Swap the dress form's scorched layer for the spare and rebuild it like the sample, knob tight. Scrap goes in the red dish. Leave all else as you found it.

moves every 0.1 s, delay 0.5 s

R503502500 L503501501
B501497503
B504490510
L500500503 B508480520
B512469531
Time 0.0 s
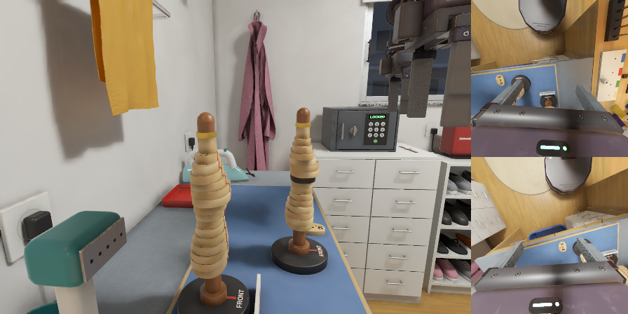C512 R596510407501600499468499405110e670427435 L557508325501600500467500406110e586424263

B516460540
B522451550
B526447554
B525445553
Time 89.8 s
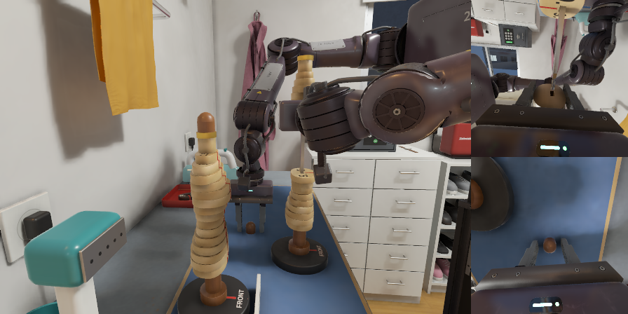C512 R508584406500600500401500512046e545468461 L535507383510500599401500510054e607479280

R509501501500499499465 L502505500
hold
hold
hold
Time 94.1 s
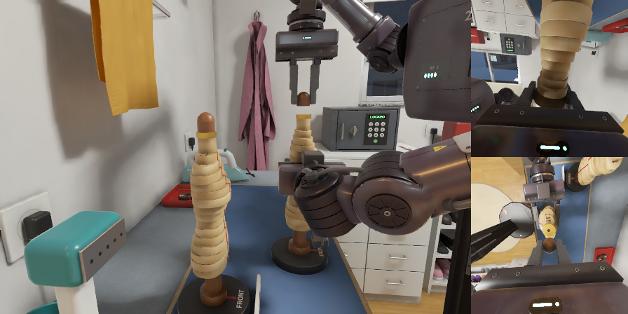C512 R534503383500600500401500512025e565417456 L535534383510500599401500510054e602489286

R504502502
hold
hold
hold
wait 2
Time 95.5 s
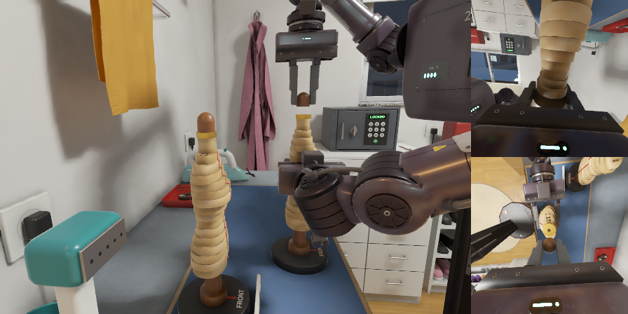C512 R534504383500600500401500512025e565417457 L535534383510500600400500510054e602489286

hold
hold
hold
hold
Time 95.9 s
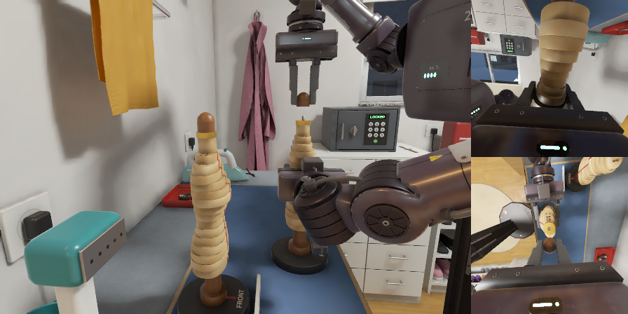C512 R534504383500600500401500512025e565417457 L534537383510500599401500510054e602491287

hold
R503502498
R503503496
R502504493
R502505490
R502506490
R502506492
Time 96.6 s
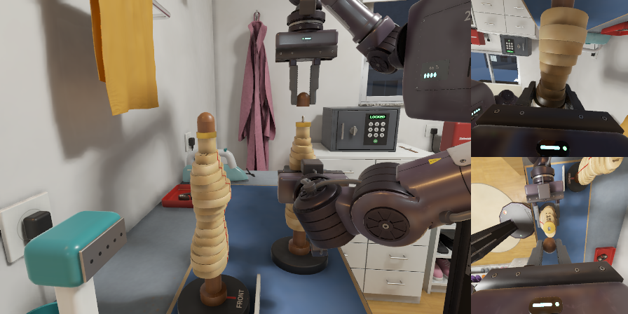C512 R534504383500600500401500512025e565417457 L534537383510500599401500510054e602491287

R502506496
R503506499
R503506500
R504506501
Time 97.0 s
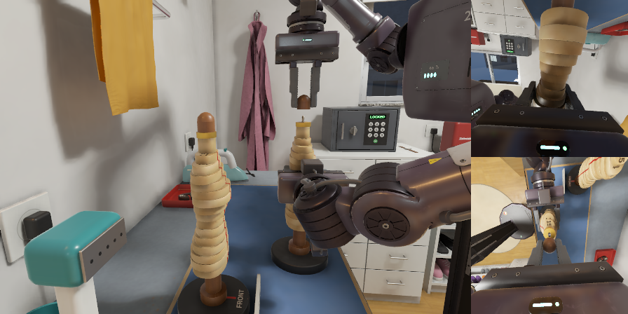C512 R533505379500600500401500512025e564418453 L534537383510500599401500510054e602491287

R504505501
R504504501
hold
hold
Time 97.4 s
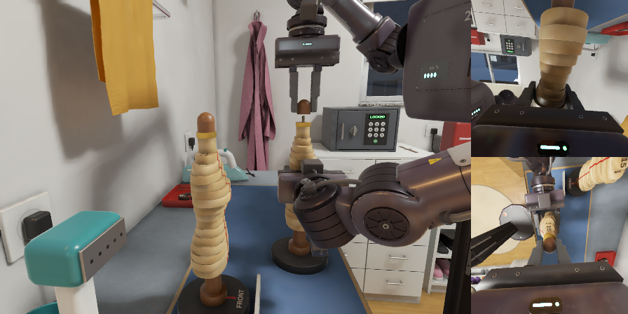C512 R533507377500600500401500512025e563419451 L534537383510500599401500510054e602491287

hold
R503503501
R503504501
R504505501
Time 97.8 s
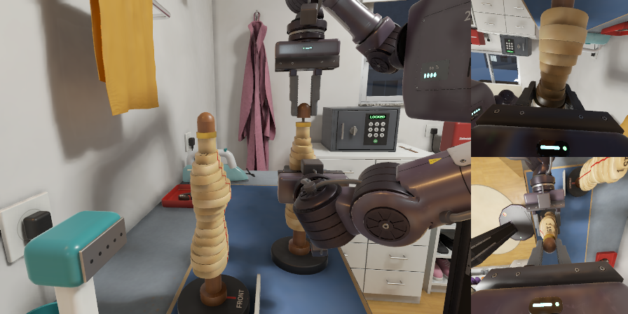C512 R533509377500600500401500512025e562420451 L534537383510500599401500510054e602491287

R504504501500504499500
R504503500500523499500
R504503500500544500500e488516483
R504503501500553499500e491512482
R504503501500555499500e492511482
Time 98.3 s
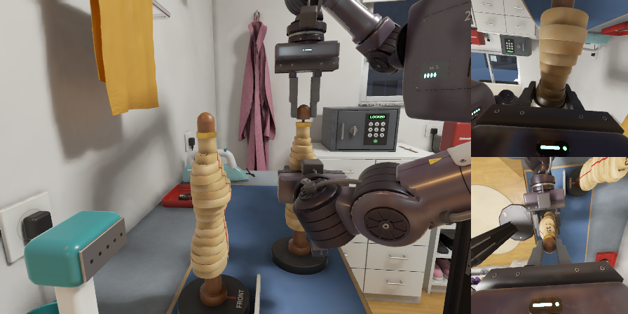C512 R533510377500600500401500512025e562420451 L534537383510500599401500510054e602491287

R504503501501555499500e493509482
R504503501501555499500e494507481
R504503501500555499500e493509482
R504503501500555499500e494508481
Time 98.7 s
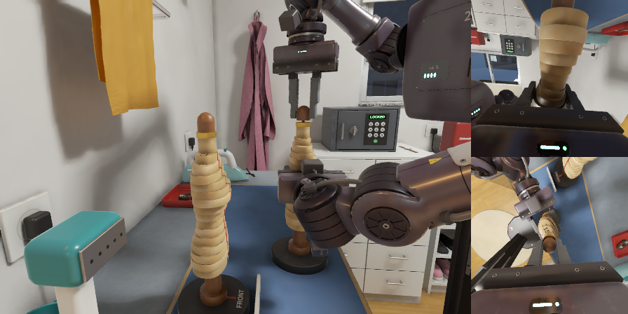C512 R533510377500600500415500553025e560422451 L534537383510500600400500510054e602491287

R504503501501555499500e493510481
R504503501500555499500e493509482
R504503501500555499500e493509482
R504503501500555499500e493508481
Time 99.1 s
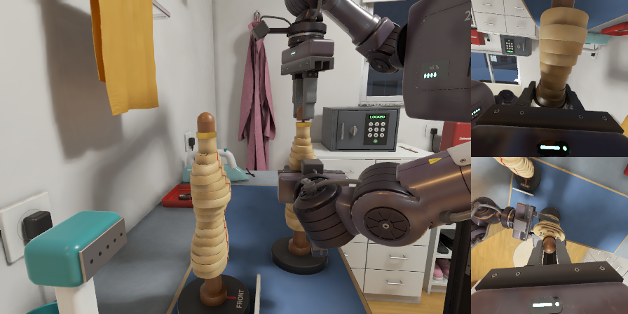C512 R533510377500600500482500598025e560422451 L535537383510500600400500510054e602491287

R504503501500555499500e494507481
R504503501500555499500e493509482
R504503501500555499500e493510482
R504503501500556499500e492510482
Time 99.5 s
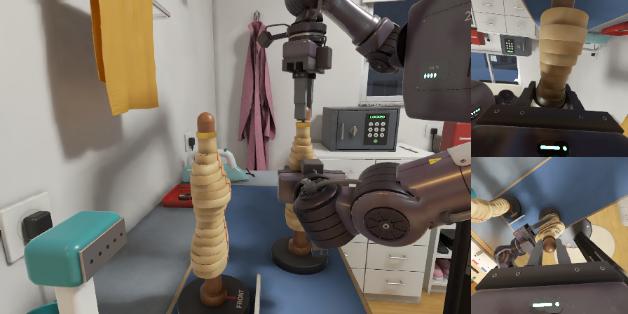C512 R533510377500600500561500580025e560422451 L535537383510500600400500510054e602491287

R504503501500556499500e494508482
R504503501500555499500e492511482
R504503501500555499500e492511482
R504503501500551499500e492510483
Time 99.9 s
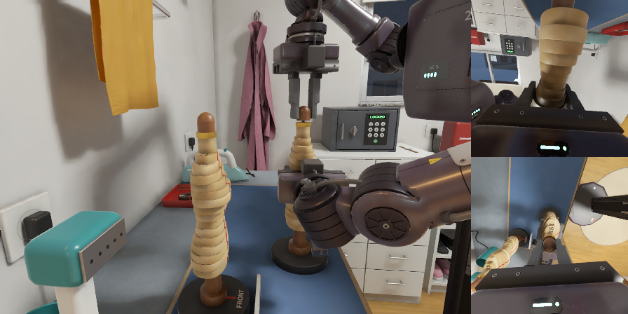C512 R533510377500600500600500509025e560422451 L535537383510500600400500510054e602491287

R504503501500532499500e492510482
R504503501500512499500
hold
hold
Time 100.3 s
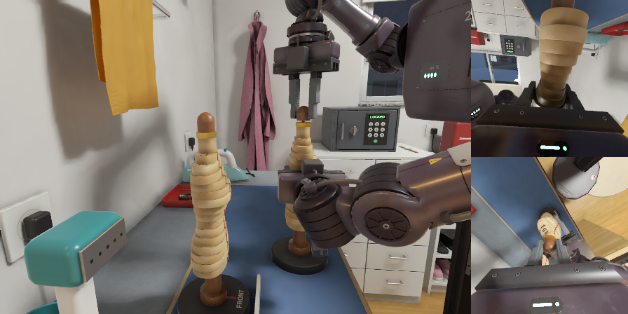C512 R533510377500600500574500432025e560423451 L535537383510500600400500510054e602491287

R504503501500500499510
R504503501500500499509
hold
hold
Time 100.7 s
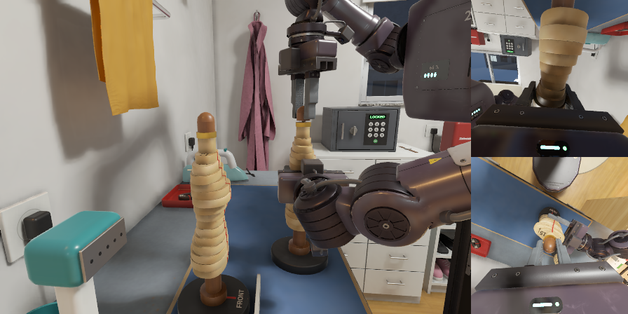C512 R533510377500600500543500410025e559423451 L535537383510500599401500510054e602491287

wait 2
R504501501500487500500
R504500501500464500500
R504500501500449499500e504496478
R503500500500444499500e505494477
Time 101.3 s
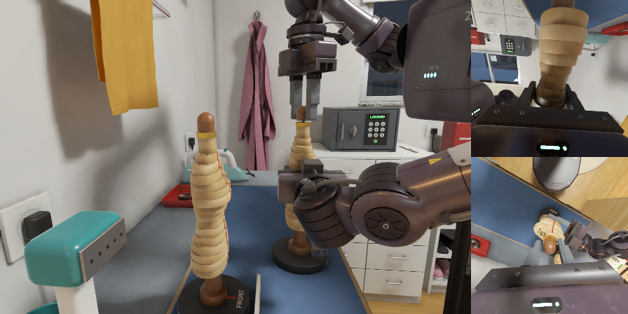C512 R533511377500600500543500410034e559423451 L535537383510500599401500510054e602491287

R503500500500443500500
R503501501500443500500e504496477
R503501501499444500500
R503500501499444500500
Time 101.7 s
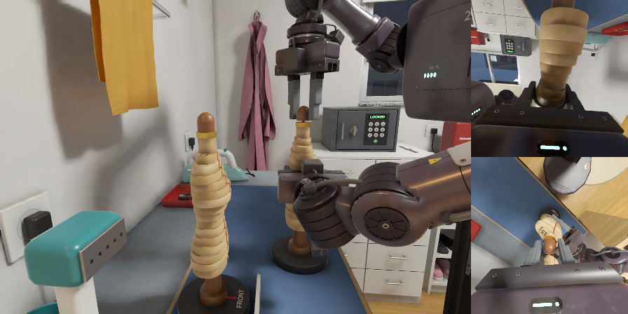C512 R533510378500600500572500431034e560422451 L535537383510500599401500510054e602491287

R503501501500443500500e505497474
R503501501500443500500e501501474
R503500501500444500500e495506478
R503501501500444499500e491510480
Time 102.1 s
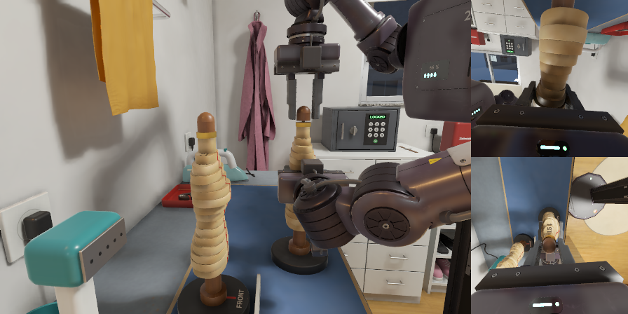C512 R533510377500600500599500511034e566416449 L535537383510500599401500510054e602491287

R503501501500443499500e488512481
R503502501499443500500e488512482
R503501501499444500500e490510481
R503501501500444500500e490510481
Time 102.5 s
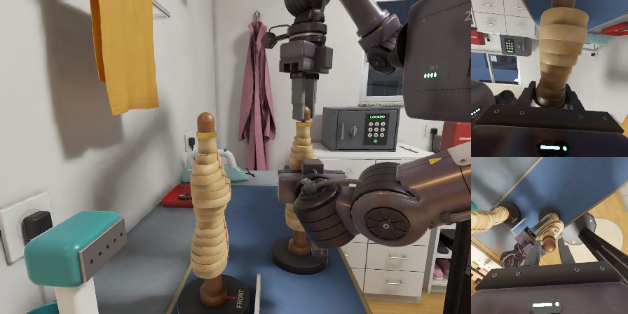C512 R533510377500600500556500583034e571411447 L535537383510500600400500510054e602491287

R503501501500443500500e488511481
R503501501500443500500e488512482
R503501501500444499500e488512482
R503501501500444499500e489510481
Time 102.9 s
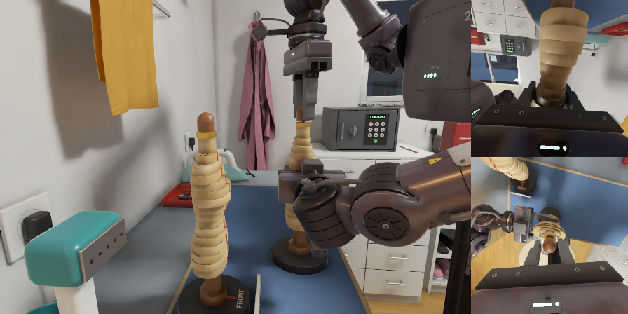C512 R533510378500600500472500596034e572411447 L535537383510500599401500510054e602491287

R503501500499443500500e489510481
R503501500499443500500e488512482
R503501501500443499500e488512481
R503501501500444499500e491510480
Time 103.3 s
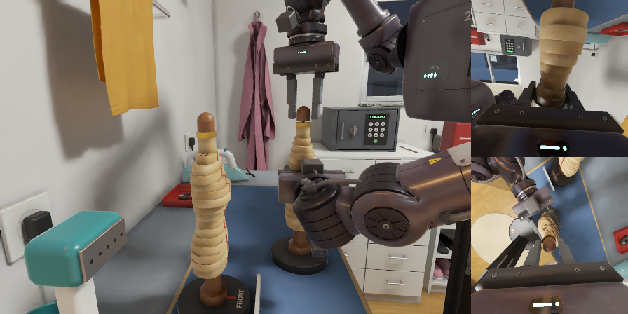C512 R533510378500600500408500540034e572410447 L535537383510500599401500510054e602491287

R503501501500444500500e491510480
R503500501500443500500
R503500501500456500500
R503500501500480500500
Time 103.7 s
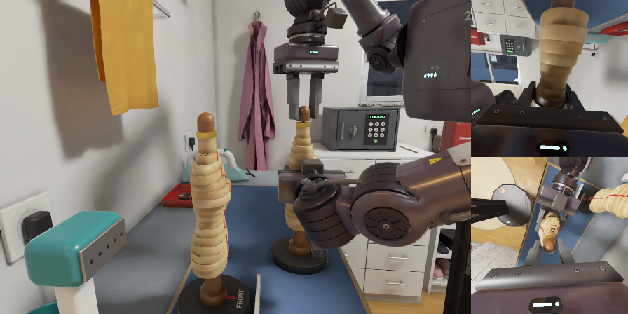C512 R533510377500600500410500456034e572410447 L535537383510500600400500510054e602491287

hold
hold
R502501501500501499466
hold
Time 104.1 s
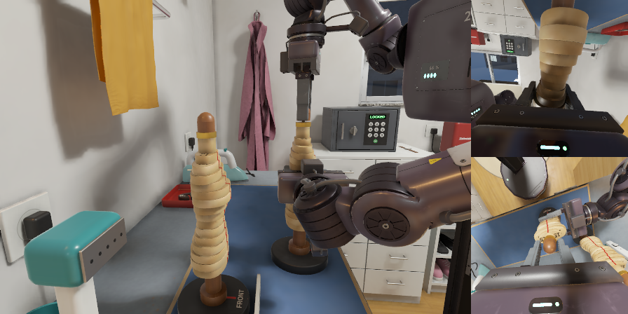C512 R533510377500600500474500403034e574409446 L534537383510500599401500510054e602491287

hold
R503500501499500500500
hold
hold
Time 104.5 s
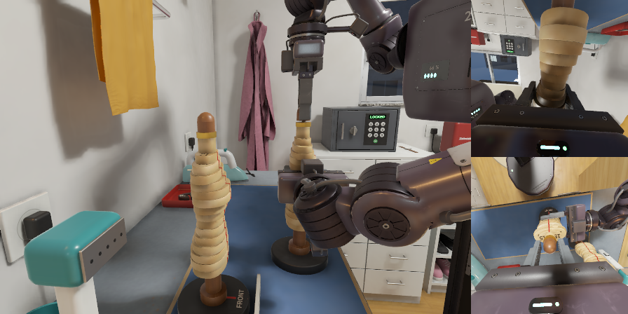C512 R533510378500600500484500401034e576408445 L535537383510500599401500510054e602491287

R503500501500505500500
R503501501500525500500
R503501501500546499500
R503501501500555499500
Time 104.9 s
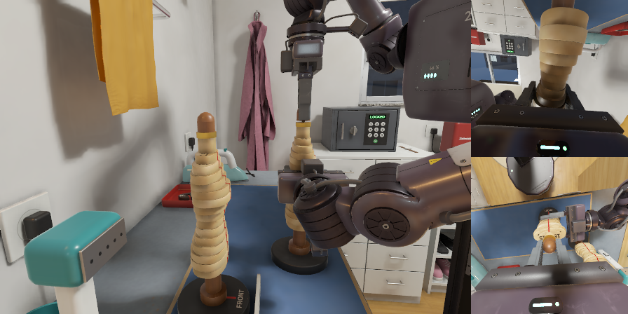C512 R533510377500600500484500401024e575408445 L535537383510500599401500510054e602491287

R503501501500557500500
R503501501500558499500
R503501501500558499500
R503501501500557500500
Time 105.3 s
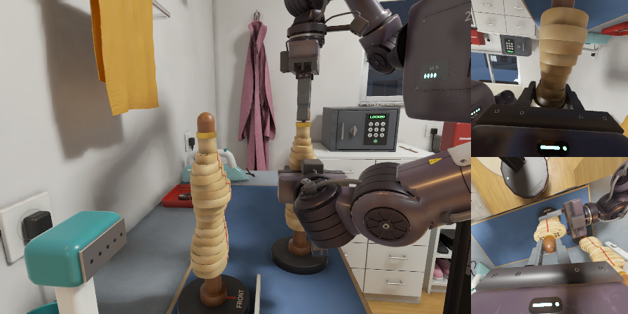C512 R533510377500600500459500409024e574409446 L535537383510500599401500510054e602491287

R503501501500557499500
R504501501500557499500
R504501501500557500500
R504501501500557499500e490512483
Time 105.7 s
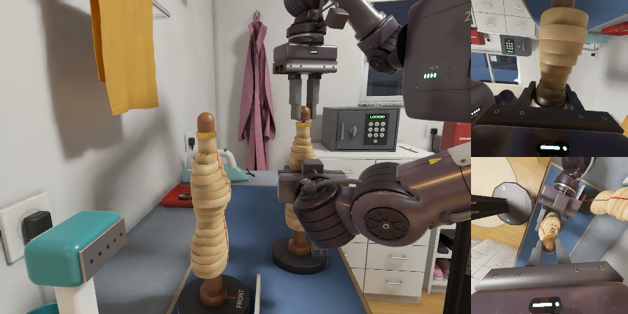C512 R533510377500600500404500473024e567415449 L535537383510500599401500510054e602491287

R504501501500557499500e494508481
R504501501501557499500e495507481
R504501501500557499500e494508481
R504501501500558499500e494508482
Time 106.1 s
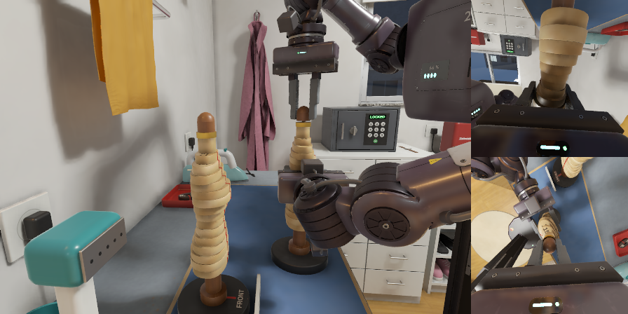C512 R532510377500600500417500556024e561421451 L535537383510500599401500510054e602491287

R504501501501558499500e494507481
R504501501501557499500e493509481
R504501501500557499500e494508482
R504501501500557499500e494508481
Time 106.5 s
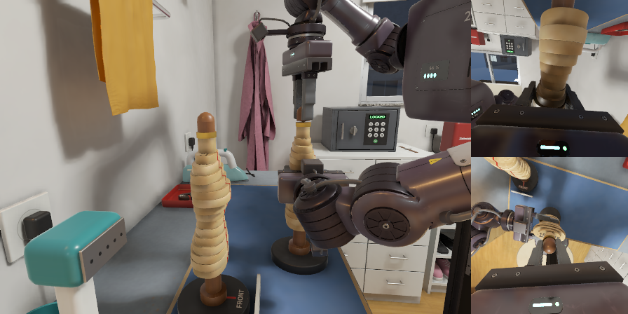C512 R532510377500600500489500599024e560423451 L535537383510500599401500510054e602491287

R504501501501557499500e494507481
R504501501501558499500e494508481
R504501501500557499500e494509481
R504501500500557499500e495507481
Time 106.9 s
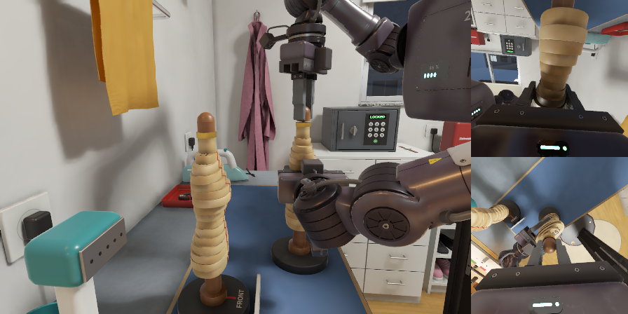C512 R532510377500600500570500572024e560423451 L534537383510500599401500510054e602491287

R504501500500558499500e493509481
R504501501500557499500e492509482
R503501501500553499500e492510482
R503501501500533499500
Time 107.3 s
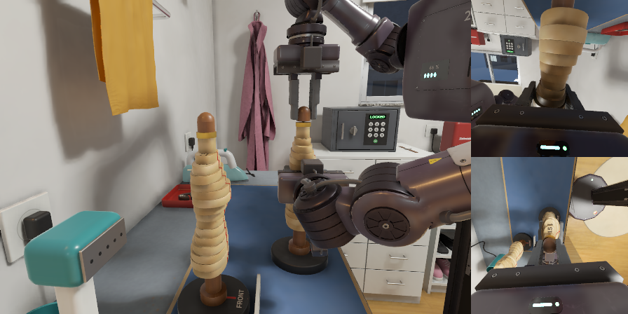C512 R533510378500600500600500492024e560423451 L535537383510500599401500510054e602491287

R503501501500512499500
hold
hold
R503501501500500499510
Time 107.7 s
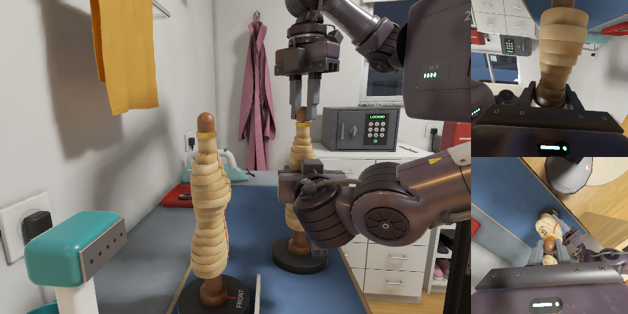C512 R533511377500600500559500419024e560423451 L534537383510500599401500510054e602491287

hold
hold
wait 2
R504502501
R504502501500496499500
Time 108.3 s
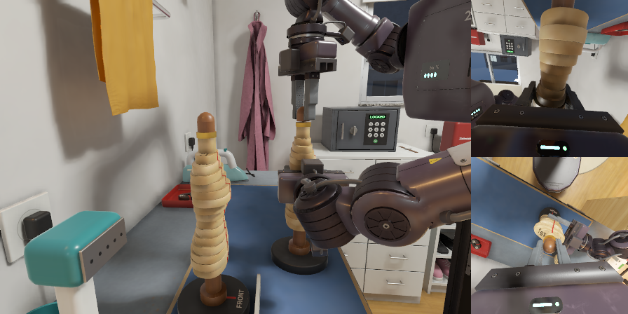C512 R533511377500600500542500409024e559424451 L535537383510500600400500510054e602491287

R504501501499476499500
R504500500499454500500e503496480
R504501500500445500500e506493477
R504501501500443500500e505495477
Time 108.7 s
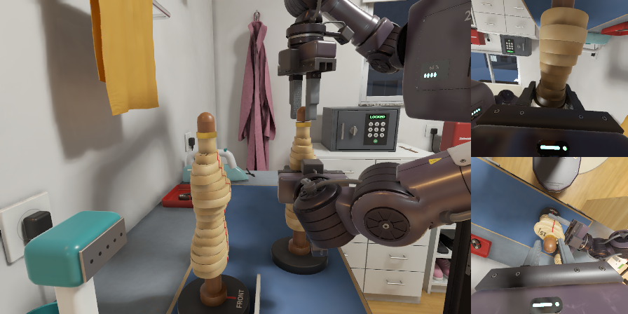C512 R532510377500600500542500409034e559424451 L535537383510500599401500510054e602491287

R503501501500443500500e504497477
R503500501500444500500
R503501501500444499500
R503501501500443499500e504497475
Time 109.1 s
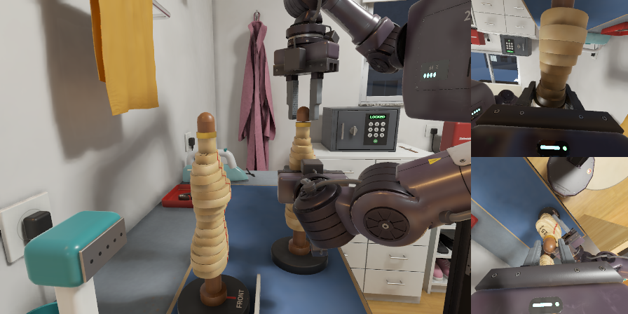C512 R532510377500600500579500439034e561421451 L534537383510500599401500510054e602491287

R503501501499443500500
R503500501499443500500e498503478
R503501501500444500500e491509480
R503501501500444500500e488512482
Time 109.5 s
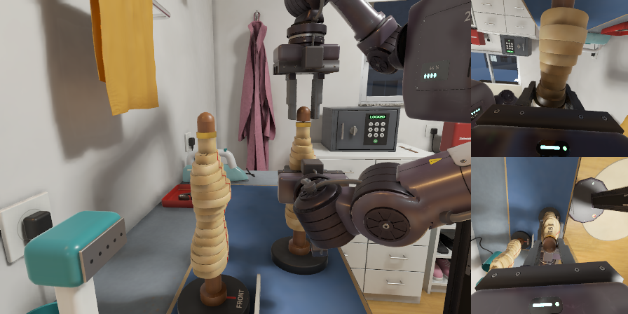C512 R533510377500600500598500521034e566416449 L535537383510500599401500510054e602491287

R503501501500443499500
R503501501499444499500e491510481
R503501500499444500500e487512483
R503501501500443500500e486513483
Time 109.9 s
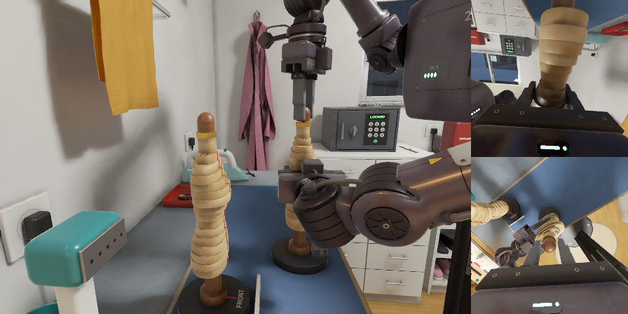C512 R533510378500600500546500589034e571411447 L535537383510500600400500510054e602491287

R503501501500443500500e489511481
R503501501499444499500e490510481
R503501501500444499500e489511482
R503501501500443500500e488512482
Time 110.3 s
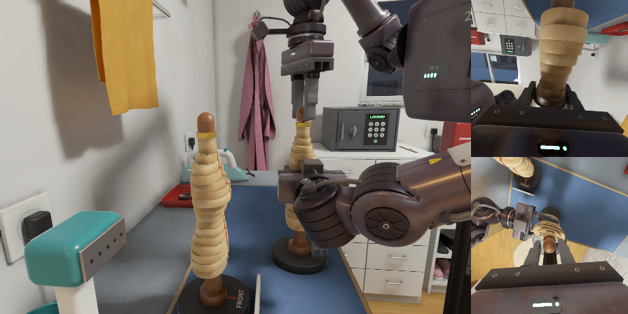C512 R533510377500600500462500593034e572410447 L535537383510500600400500510054e602491287

R503501501499443500500e488512482
R503500501499443500500e490510481
R503501501500443500500e490510480
R503501501500444500500e489511480
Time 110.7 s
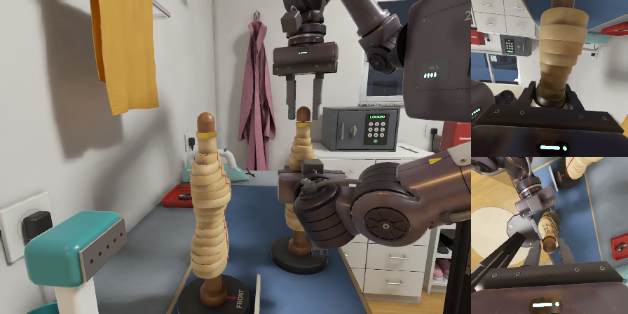C512 R533510377500600500405500531034e572410447 L535537383510500599401500510054e602491287

R503501501500444499500e491509479
R503501501500447499500
R502500501500467500500
hold
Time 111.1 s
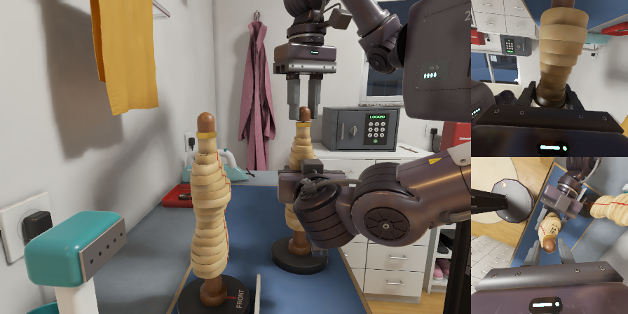C512 R533510377500600500416500446034e572410447 L535537383510500599401500510054e602491287

R503501501
hold
R503501501500501499466
hold
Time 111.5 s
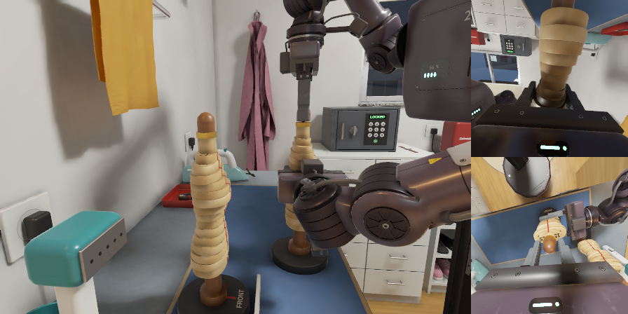C512 R533511377500600500480500402034e574409445 L534537383510500599401500510054e602491287

hold
hold
R503501501500500500500
hold
R503501501500504500500
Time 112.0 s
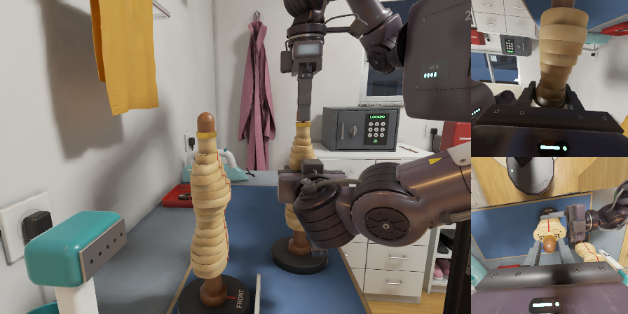C512 R533510377500600500483500401034e575408445 L535537383510500599401500510054e602491287

R503501501500525500500
R503501501500546499500
R503501501499555499500
R503502501500557500500
